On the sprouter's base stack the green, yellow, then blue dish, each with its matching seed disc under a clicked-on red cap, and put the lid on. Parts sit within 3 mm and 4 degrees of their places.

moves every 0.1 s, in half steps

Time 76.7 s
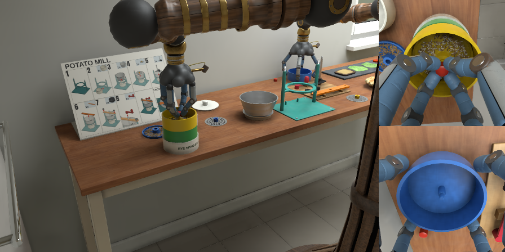C525 R649653734500600500462500408130t500424679i573500679m500574679r428500678e710558652 L484628550500600500591500459015t500517678i517500679m500483679r482500679e467533449

Rt500504499i495500500m500495500r501500500 L500510498
Rt500505500i500500501m500495500
Rt500505500i501500500m500501500
Rt500503500i494500500m500495500r506500500
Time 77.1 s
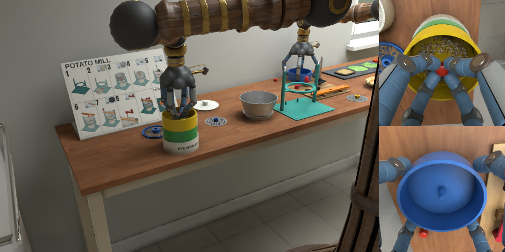C525 R649653734500600500462500408124t500428679i573500679m500572679r429500678e710558652 L484629550500600500591500459015t500517678i517500679m500483679r482500679e467534449

Rt500507499i486500498m500487498r514500499
Rt500512498i480500497m500479497r520500497 Lt500491495i486500492m500515491r512500493
Rt500513498i480500497m500479497r520500497 L500502496t500497499i495500498m500505498r504500498
L500504496t500501500i501500500m500499500r499500500
Rt500512499r520501498 Lm500499500r499500500
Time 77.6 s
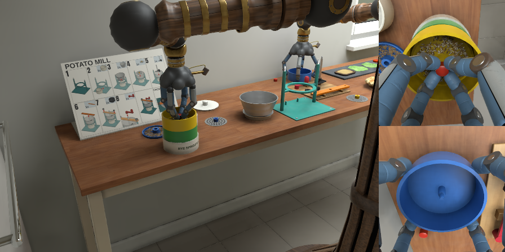C525 R649653734500600500462500408121t500429678i571500679m500570679r430499678e710558652 L484630550500600500591500459017t500518679i518500679m499482680r481500679e467535449

Ri481501498 L500498498t500501499i502500499m500498499r499500499
L500492498t500502499i502500499m500498499r498500499
L500486496t500496498i494500497m501507497r506500497
L500486496t500487494i481500490m501520490r519500491e498486504
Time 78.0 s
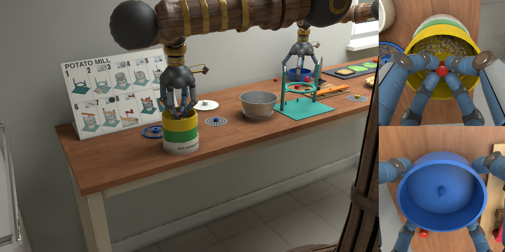C525 R649653734499600500462500408121t500429679i571500679m500570679r430500679e710558652 L484628550500600500591500459019t500519678i519500678m499481678r480500678e467534449

L500488498t500480489i470500482m501530482r529500483
L500490498t500478487i468499479m500532478r531500479
hold
Lm500531479
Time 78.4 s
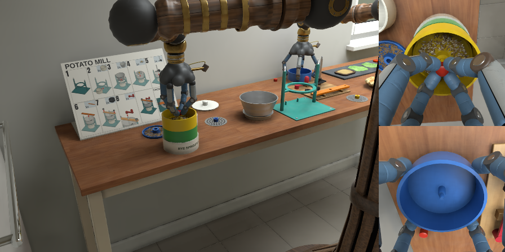C525 R649653734499600500462500408121t500429679i571500679m500570679r430500679e710559652 L484626550500600500591500459014t500517678i516500678m499484678r483501678e467532449

L500502496i469500479
L500508498
L500514498
L500516496
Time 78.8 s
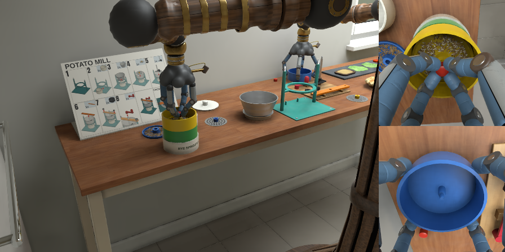C525 R649653734499600500462500408121t500429679i571500679m500570679r430500679e710559652 L484628550500600500591500459014t500517678i516500678m499484678r483501678e467533449

L500518496
L500518498
L500514498
L500514498
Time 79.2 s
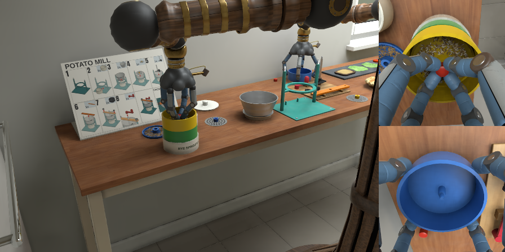C525 R649653734499600500462500408121t500429679i571500679m500570679r430500679e710559652 L484630550499600500591500459014t500517678i516500678m499484678r483501678e467535449

L500514498
hold
L500512496
Ri481502498m499480498 L500502496
L500492496t500484490i476500485m500524485r524500485
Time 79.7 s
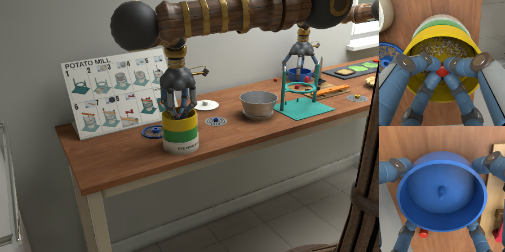C525 R649653734499600500462500408121t500429679i571500679m500570679r430500679e710559652 L484630550500600500591500459014t500517678i516500678m499484678r483501678e467535449

L500484498t500494497i491500496m500509496r509500496
L500478498t500501500i500500499m500499500r499500500
L502484496t500501500i501500500
Lt500501499i501500499m500499499r499500499
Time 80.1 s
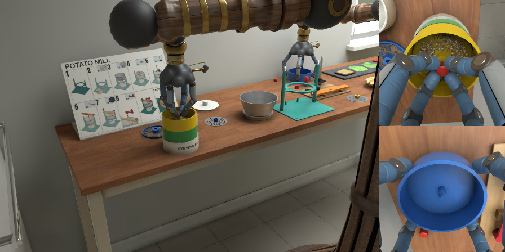C525 R649653734499600500462500408121t500429679i571500679m499570679r430500679e710559652 L484627550500600500591500459018t500519678i518500678m499481679r481501679e467533449

Lt500502499i502500499m500499499r499500499
Lm500499499r498500499
L498504498m500499500
L500506498m500498500r499500500
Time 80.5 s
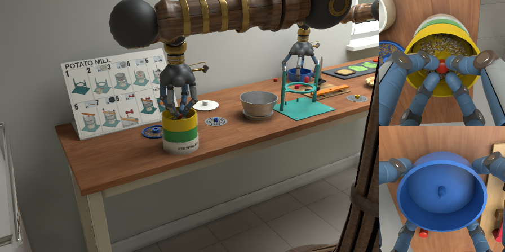C525 R649653734499600500462500408121t500429679i571500679m499570679r430500679e710559652 L484627550500600500591500459021t500521678i520500677m499480678r479501677e467534449

L500510496t500501501i502500501m500498501r499500501e499502508
L500512496t500500501i500500501m501501501
L500510498t500497501i498500501m501503501r502499501
L500506498i497500501m500505501r503499501
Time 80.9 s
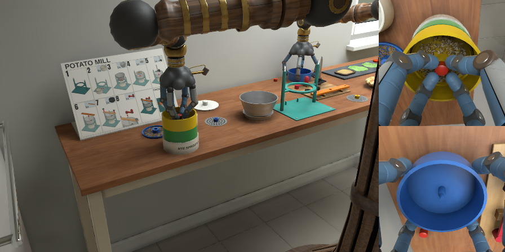C525 R649653734499600500462500408121t500429679i571500679m499570679r430500679e709558651 L484630550500600500591500459021t500521679i520500678m500480679r478500678e467534449

Rr520502497 Lt500496500i496500500m500505499r504500500
L500500496t500501500i495500500m500501499r505500500
L500500496i499500500r503500500
L500498496t500491495i488500493m500514493r512500493
